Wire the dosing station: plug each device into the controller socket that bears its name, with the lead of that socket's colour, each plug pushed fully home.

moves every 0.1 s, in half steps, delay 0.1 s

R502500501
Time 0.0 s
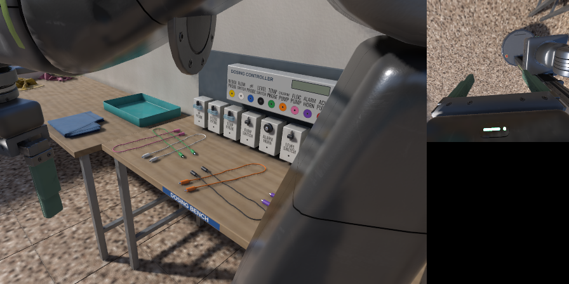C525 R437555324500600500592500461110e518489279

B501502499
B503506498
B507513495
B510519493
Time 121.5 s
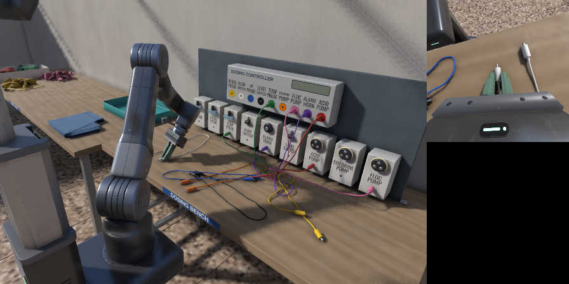C525 R445651526452582468445500583013e448537483

R494452524495514485500
R491440542491528475500
R496440555492544468500
R508446553496560468500
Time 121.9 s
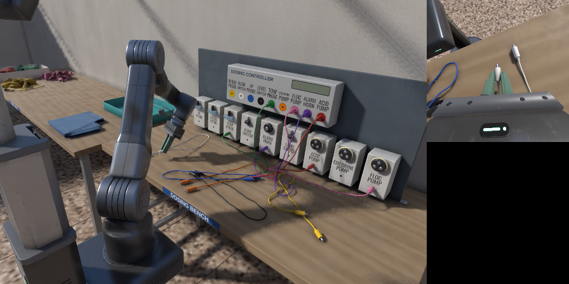C525 R444642531457585470455508589013e445534479

R532452537502570475500
R555456519507574483500
R569458506511576489500
R574460501512576492500
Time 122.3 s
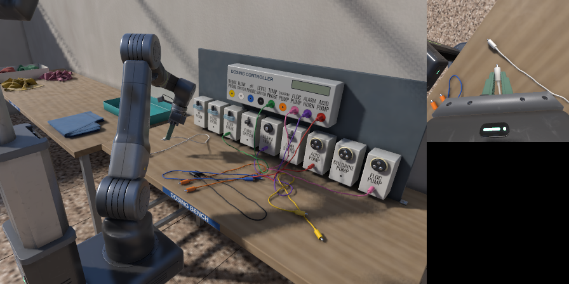C525 R452630540464593493512512599013e446527467

R575460502511574489500
R574462505510574487500
R575462503510574487500
R577464502511576489500
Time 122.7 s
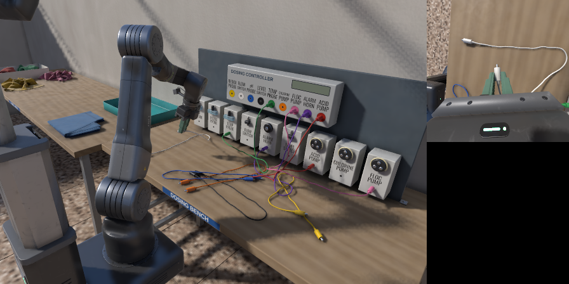C525 R469622541475595519564501577013e448521455

R582470500512576492500
R583476498512576492500
R587482496513576495500
R589486494515574495500
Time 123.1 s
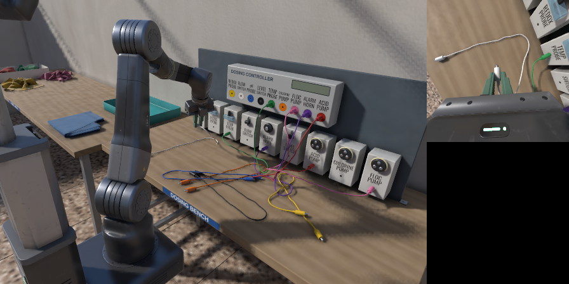C525 R485616542494594534593493536013e448519449

R588490498513576495500
R584494503514576493500
R584510503515574489500
R585530499517570486500
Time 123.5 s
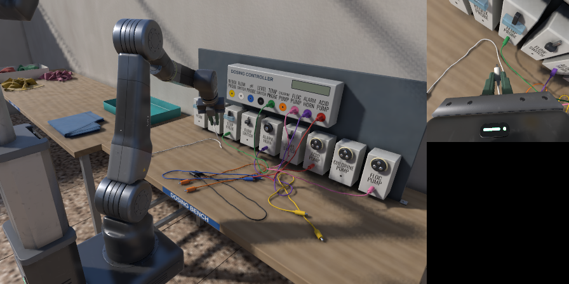C525 R504614542519590540597488480013e449519448

R582562491522560490500
R572588485525548498500
R559594490521532507500
R547584502515520511500
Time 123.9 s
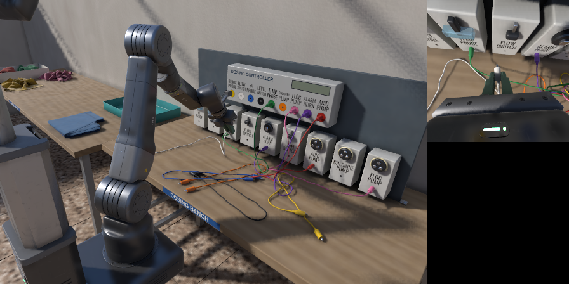C525 R521626540542582539577490437013e455523457

R538554514509510508500
R529524519
R516504513
R505500504500500500500
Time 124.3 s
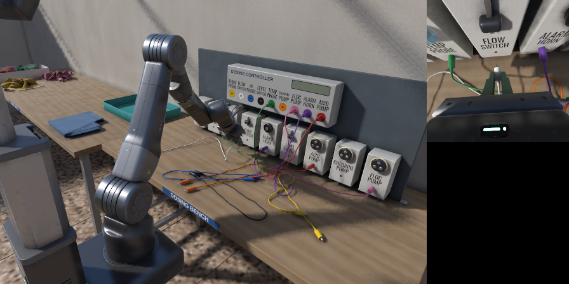C525 R530639543541581542571500430013e463530466

hold
hold
hold
R507498505
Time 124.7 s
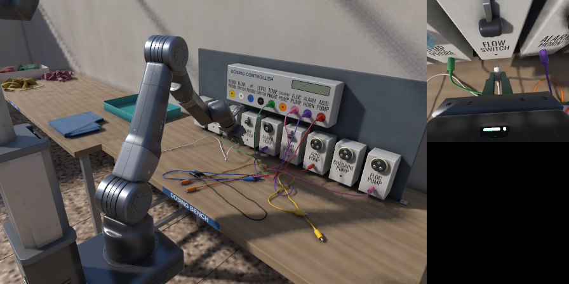C525 R531639544541581542571500430013e464530467

R514498513
R517498516
R515498515
R512498512
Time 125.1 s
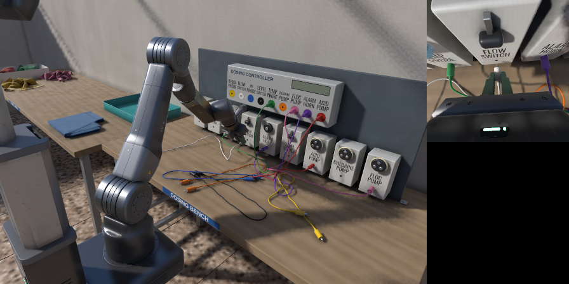C525 R534639547541581542571500430013e465532469

R511498509
R512498512
R515498515503500499500
R517498516
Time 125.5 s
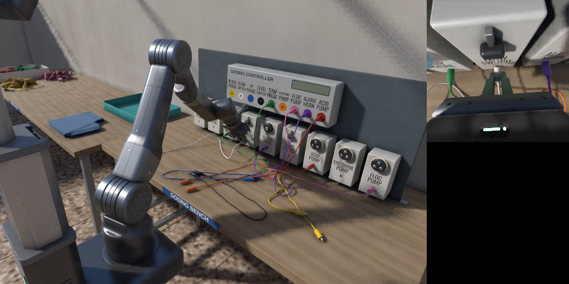C525 R536639550541581542572500430013e467533471

R518498514
R516498513
hold
hold
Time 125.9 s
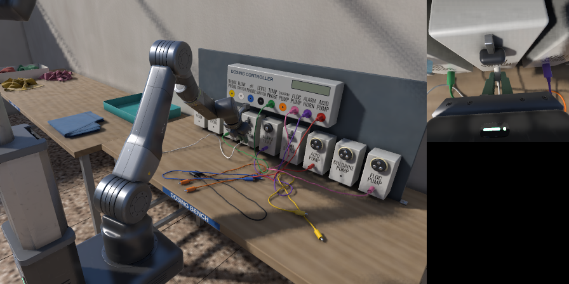C525 R536639550540582541571500430013e467534471

R508500506
R502500501504500495517
R501500498
R503498499501500498500
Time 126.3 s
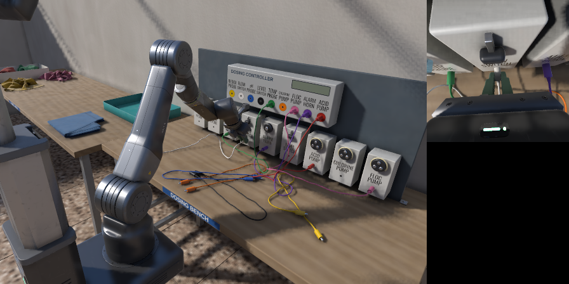C525 R536639550541581542571500430013e467534471

hold
hold
hold
hold
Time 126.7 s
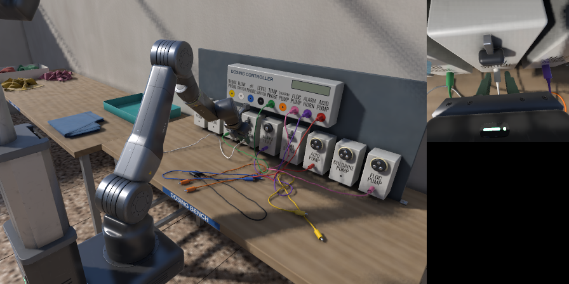C525 R537639550541581542571500430030e467534471

hold
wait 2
R492488492
R483474488
R466460492501502498500
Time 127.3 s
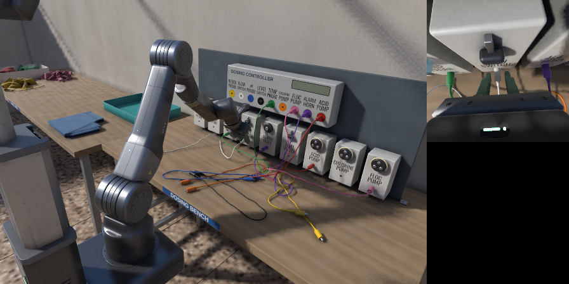C525 R536638550541581542571500430030e466533470

R449448498499500497500
R437430489498488499500
R435418470500474500500
R434418455499458502500
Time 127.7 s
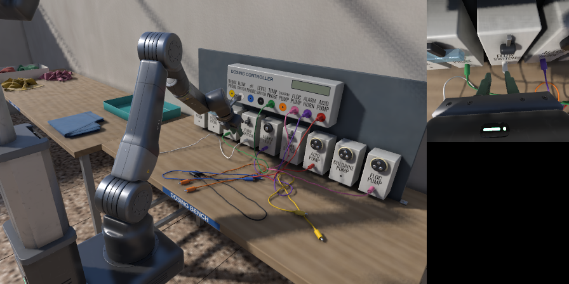C525 R526627548541581543573498432030e458526462

R431432453497446501500
R423456467494436498500
R413480485491430496500
R408500498486428496500
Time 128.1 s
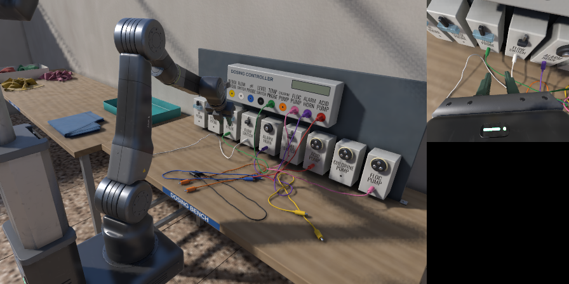C525 R511613539523581553593497464030e450518444

R407512504484426496500
R408518502488426497500
R409520500492426499500
R409522498492424499500
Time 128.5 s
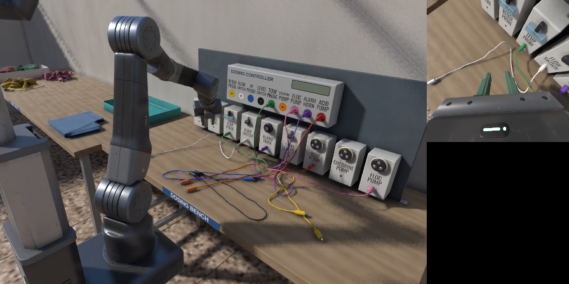C525 R489615540494586550597492525030e448517443

R411524499494424499500
R414526498495424502500
R415530494495426502500
R415534494495426502500
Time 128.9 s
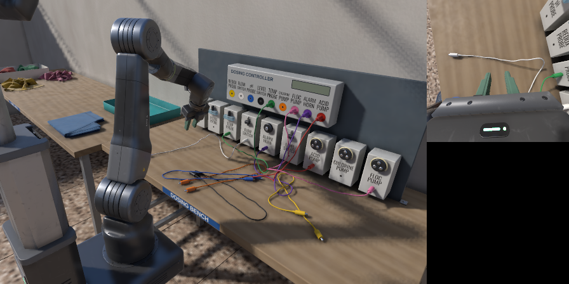C525 R472619539473588538573493568030e448519448

R418536493496426505500
R420536494495426507500
R421536492496426505500
R421536491498426506500
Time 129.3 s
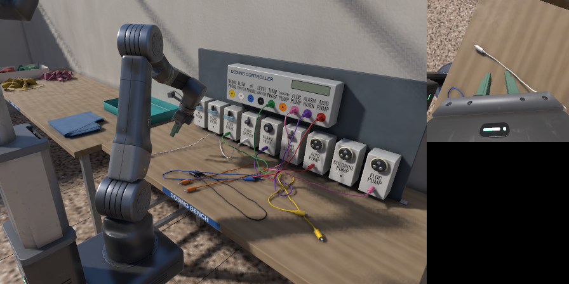C525 R454627539455588514526498597030e448523459

R427536488498428506500
R437534490498438506500
R446532490498450506500
R461528490498466504500
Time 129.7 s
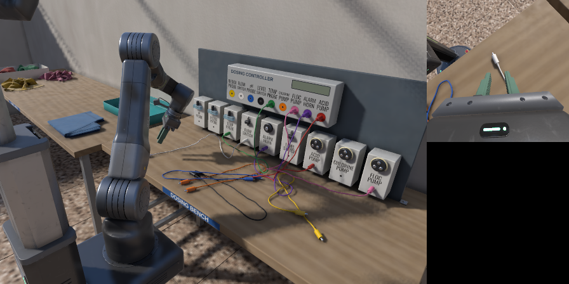C525 R438635537452587487474500596030e443530472

R476524490499480502500
R490512493
hold
R499498497
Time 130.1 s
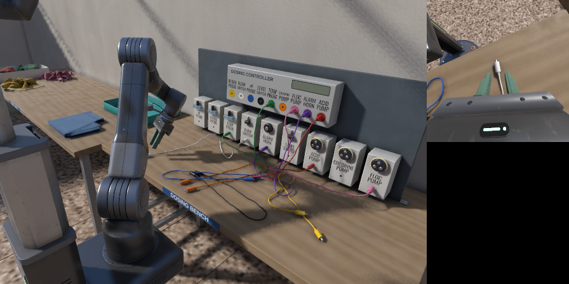C525 R432640536454586477457500590030e440533477

hold
hold
R495508496502494501500
R491520492502486501500
R483536488500484500500
